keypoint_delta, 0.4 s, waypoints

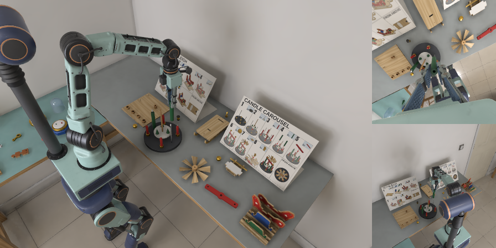R -64 830 927, -1 100 0, 51 1 -86, 19. Base. Camera 1148, 0 73 69, 100 0 0

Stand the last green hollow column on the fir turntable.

R491500495504501494496501507 B500501500
